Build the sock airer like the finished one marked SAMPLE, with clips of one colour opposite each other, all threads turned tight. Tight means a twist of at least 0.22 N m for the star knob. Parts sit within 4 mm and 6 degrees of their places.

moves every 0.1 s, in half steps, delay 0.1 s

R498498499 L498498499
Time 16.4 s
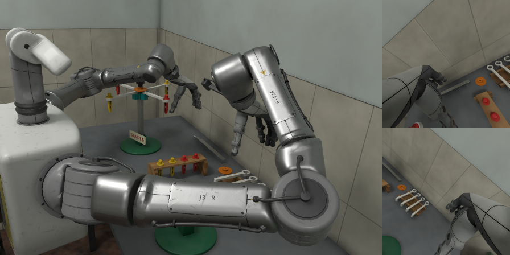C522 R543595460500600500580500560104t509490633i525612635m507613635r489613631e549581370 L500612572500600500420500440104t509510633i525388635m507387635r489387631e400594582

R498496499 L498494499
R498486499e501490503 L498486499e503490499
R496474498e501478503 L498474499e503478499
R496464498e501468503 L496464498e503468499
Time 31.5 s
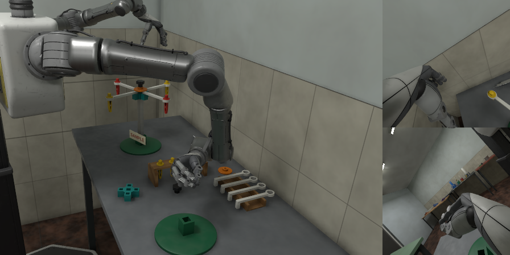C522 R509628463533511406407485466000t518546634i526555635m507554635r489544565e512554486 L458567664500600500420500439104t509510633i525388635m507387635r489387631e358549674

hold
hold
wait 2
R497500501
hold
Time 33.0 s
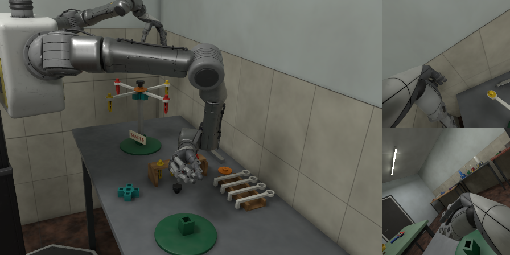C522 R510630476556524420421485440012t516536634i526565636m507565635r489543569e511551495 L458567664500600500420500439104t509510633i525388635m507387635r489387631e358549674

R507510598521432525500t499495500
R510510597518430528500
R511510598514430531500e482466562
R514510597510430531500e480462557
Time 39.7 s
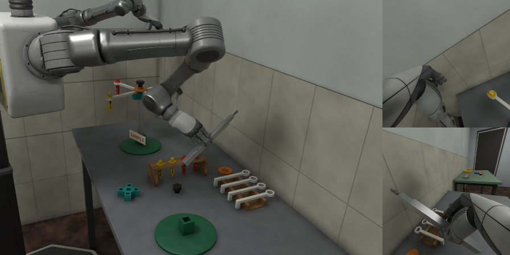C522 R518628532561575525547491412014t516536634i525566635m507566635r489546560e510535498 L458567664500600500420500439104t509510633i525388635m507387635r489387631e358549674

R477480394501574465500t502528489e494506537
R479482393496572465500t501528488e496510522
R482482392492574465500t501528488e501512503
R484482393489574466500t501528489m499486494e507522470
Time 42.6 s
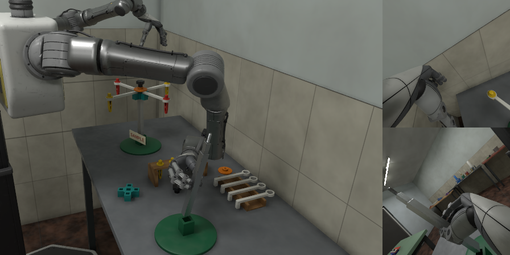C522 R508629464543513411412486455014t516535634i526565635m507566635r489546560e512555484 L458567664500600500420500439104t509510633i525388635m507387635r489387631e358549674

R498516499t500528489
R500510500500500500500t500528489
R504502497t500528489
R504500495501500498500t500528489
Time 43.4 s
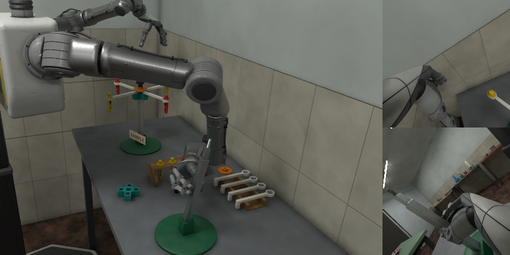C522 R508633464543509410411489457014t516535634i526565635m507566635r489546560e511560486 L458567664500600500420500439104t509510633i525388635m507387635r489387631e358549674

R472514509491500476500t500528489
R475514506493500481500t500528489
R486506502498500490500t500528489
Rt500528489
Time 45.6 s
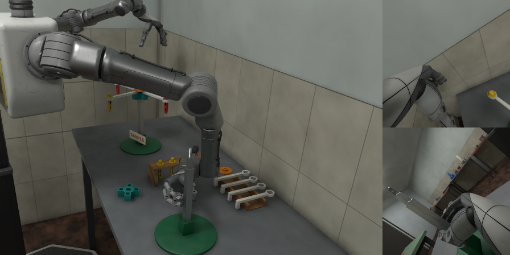C522 R504644465543499410410500457031t515527634i526574635m507574635r489545563e509571490 L458567664500600500420500439104t509510633i525388635m507387635r489387631e358549674

Ri500502501r500499506
R494496508505500503500t500497501i500504501m500503501
R484496525516496508500t499494500i500507500m500506500r500499503
R474494545529492514500t499491500i500509500m500509500
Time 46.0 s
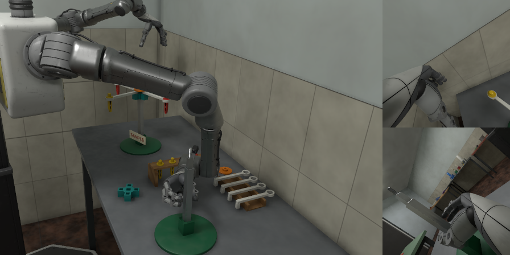C522 R503644467544502410410500456040t514523634i526578636m507579635r489544570e509570491 L458567664500600500420500439104t509510633i525388635m507387635r489387631e358549674

R463490564539490520500t498490500i500510500m500510500
R449490576549486527500t498491500i500510500m500510500
R435492578556484535500t499494500
R423496570561482540500e507452490
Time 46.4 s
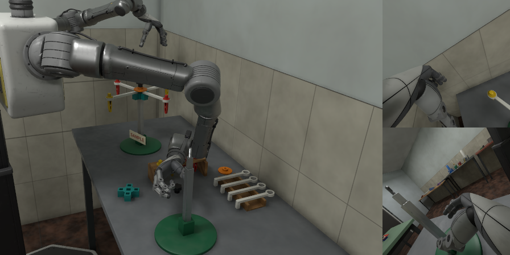C522 R496644480548532418414500449061t512512634i526590636m507590635r489543571e510562492 L458567664500600500420500439104t509510633i525388635m507387635r489387631e358549674

R412498560564482543500
R407502552562482547500
R406504549559482549500
R411508549556482550500
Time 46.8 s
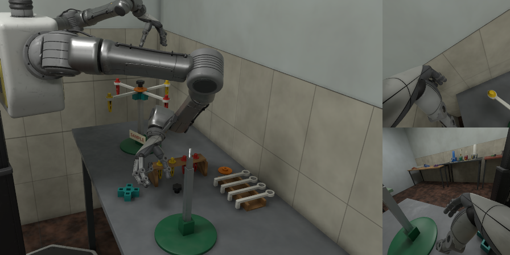C522 R478645495540577451422501437067t512509634i526593635m507593635r489543571e512554487 L458567664500600500420500439104t509510633i525388635m507387635r489387631e358549674

R414512548553484551500
R423526541546486548500
R441546532535488538500
R465556519524492524500
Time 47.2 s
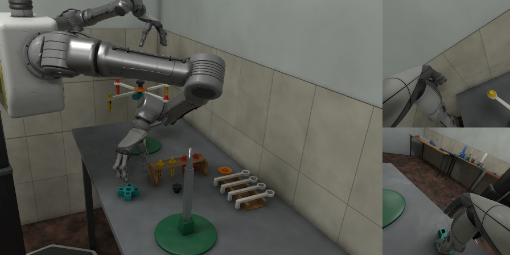C522 R458649507512599489431500428067t512509634i526593635m507593635r489543571e511557479 L458567664500600500420500439104t509510633i525388635m507387635r489387631e358549674

R482554509512496512500
R493540501e497524505
R496518498502500501500e499508506
R498504499
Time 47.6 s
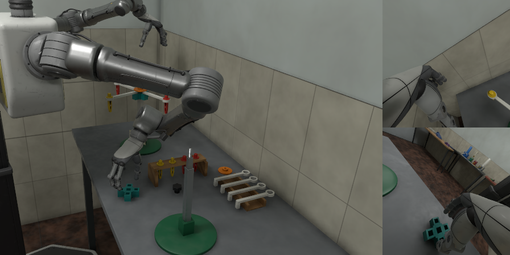C522 R453660511500600499434500425067t512509634i526593635m507593635r489543571e510565478 L458567664500600500420500439104t509510633i525388635m507387635r489387631e358549674

hold
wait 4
R499500497
hold
hold
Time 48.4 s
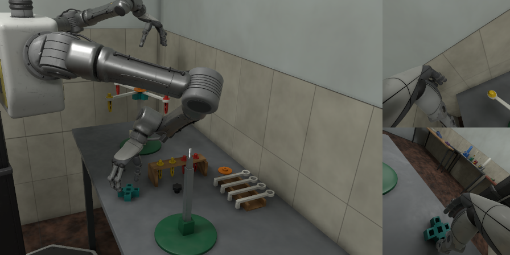C522 R453661511500600500434500425067t512509634i526593635m507593635r489543571e510565478 L458567664500600500420500439104t509510633i525388635m507387635r489387631e358549674

hold
R498514499
R498530499
R498536499
R498532499t500502500i500498500m500498500
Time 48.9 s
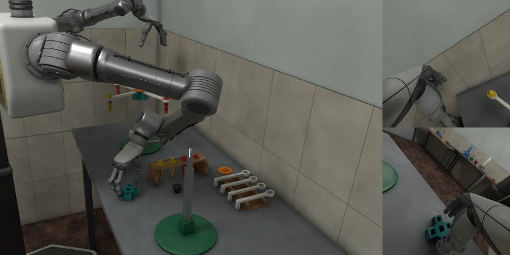C522 R453664511500600500434500425067t512509634i526593635m507593635r489543571e510568478 L458567664500600500420500439104t509510633i525388635m507387635r489387631e358549674

R498520499t501506500i500495500m500495500
R498510499i500495500
Rt501504500i500495500m500495500
Rt501504500i500495500m500495500
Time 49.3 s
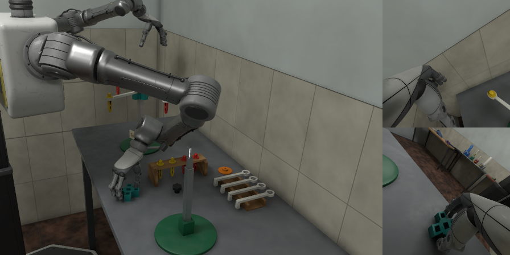C522 R453669511500600500434500425058t513514634i526589635m507589635r489543571e509571479 L458567664500600500420500439104t509510633i525388635m507387635r489387631e358549674

Ri500495500m500495500
Rt501504500i500495500m500495500
Rt501504500i500495500m500495500
Rt500499500i500495500m500495500
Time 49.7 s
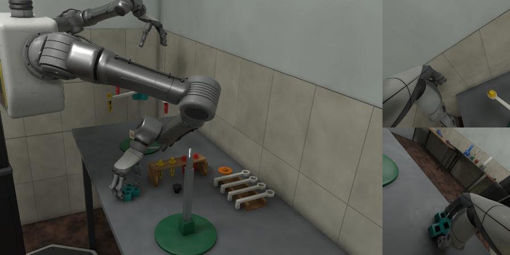C522 R453670511500600500434500425048t513518634i526583635m507583635r489543571e509571479 L458567664500600500420500439104t509510633i525388635m507387635r489387631e358549674

Rt500505500i499498500m500498500
Rt501516497i499495499m499495498r500501497
R499494497t502527494i499491498m499491497r500500497
R499474497t502526494i499489498m499489497r500500497
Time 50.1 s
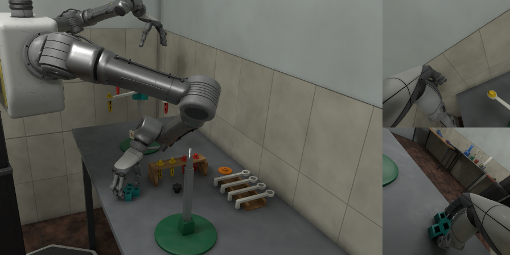C522 R453669511500600500434500425045t513519634i525580636m507581635r489544570e509571479 L458567664500600500420500439104t509510633i525388635m507387635r489387631e358549674

R502448496500502500500t502525494i499486497m499486496r500500497
R510422489500508500500t502525494r500500497
R521404479498516499500t501525494r500501497
R537398464496524498500t501526494r500501497
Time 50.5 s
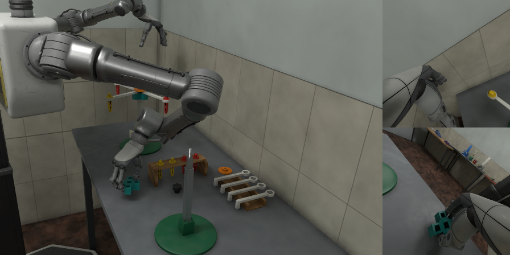C522 R454659510500600500432500427043t514521634i525580635m507580635r489544566e510564475 L458567664500600500420500439104t509510633i525388635m507387635r489387631e358549674

R550402455496532498500t501526494r500501497e484406398
R558406448495538497500t501526494r500501497
R561410445495540497500t501526494
R561412445495540497500t501526494r500501498
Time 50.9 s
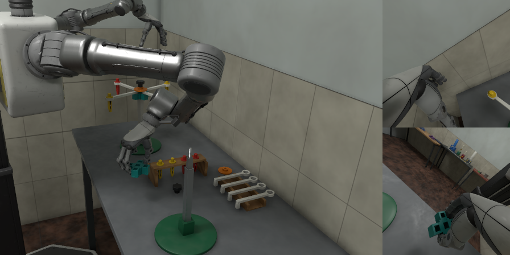C522 R466635499502600497415500447042t514521634i525579635m507580635r489545562e503539446 L458567664500600500420500439104t509510633i525388635m507387635r489387631e358549674

R561410445495542497500t501526494r500501499
R561410445495542497500t501526494r500501499
R563410446495540497500t501526494
R563410446493540497500t500526494
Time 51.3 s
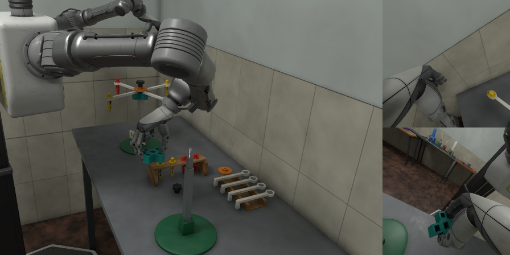C522 R477618489502600494404500472042t514521634i525579635m507580635r489546560e492529430 L458567664500600500420500439104t509510633i525388635m507387635r489387631e358549674

R561410445492540498500t500526494i500487498
R563410446494540499500t500526494
R563412446494540499500t500526494
R557422449494538499500t500526493
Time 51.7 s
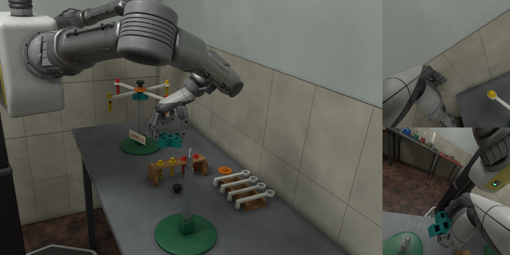C522 R491599477500599490400500501042t514521634i525579635m507580635r489547560e478521417 L458567664500600500420500439104t509510633i525388635m507387635r489387631e358549674

R550438455494534499500t500526493
R540472466496526500500t500526493
R530504474496520500500t500526493
R516526485t500526494
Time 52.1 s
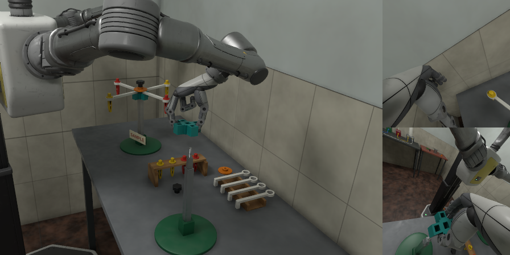C522 R502587467496599487403500526042t514521634i525579636m507580635r489547560e472519413 L458567663500600500420500439104t509510633i525388635m507387635r489387631e358549674

R505532494498504499500t499525494
R498522499t499526494
R496508500t499526493
Rt499526493
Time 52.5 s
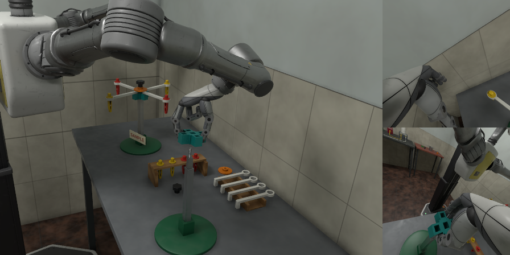C522 R505593465495599486405500531042t514521634i525579636m507580635r489547560e474519413 L459567663500600500420500439104t509510633i525388635m507387635r489387631e358549674

Rt499526493
Rt499526494
Rt499526494
Rt499526494
Rt499526493
R495496502t499526493i500488497
Rt499526493
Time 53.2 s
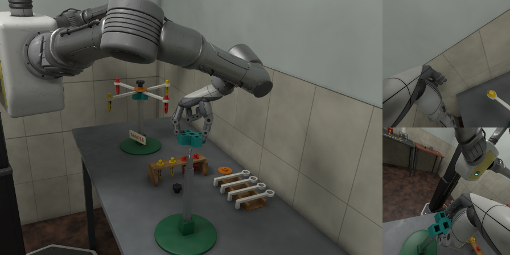C522 R505593465496599486405500531042t514521634i525579636m507580635r489547560e474519413 L458567663500600500420500439104t509510633i525388635m507387635r489387631e358549673

Rt498526493
Rt498526494
Rt498526494
Rt498526494
R496502500t498526494
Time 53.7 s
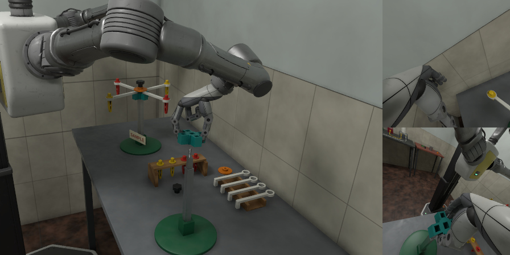C522 R504593465496599486405500531043t514521634i525579635m507580635r489547560e474519413 L458567663500600500420500439104t509510633i525388635m507387635r489387631e358549674

R496512500497500501500t498526494
R496520498t498526494
R496524498t498526494
R496528500t498526494
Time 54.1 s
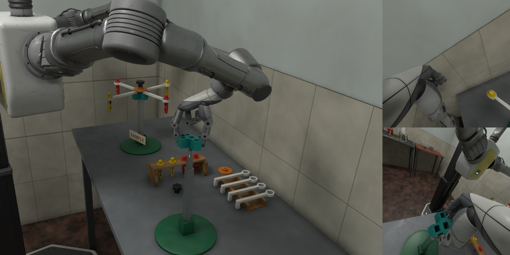C522 R504596465495599485405500531043t514520634i525579635m507580635r489547560e474520414 L458567663500600500420500439104t509510633i525388635m507387635r489387631e358549674

R496528503t498526494
R498524504t498526493
R497516501t498526493
R495508497t498526494
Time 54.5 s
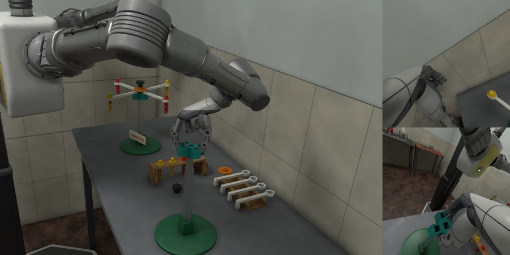C522 R504602465495599485405500531043t514521634i525579635m507580635r489547560e476521415 L458567663500600500420500439104t509510633i525388635m507387635r489387631e358549674

R494502493t497526494
R495500491505500498500t497526494
R495502491513500495500t497526493
R494506495516500494500t497526493
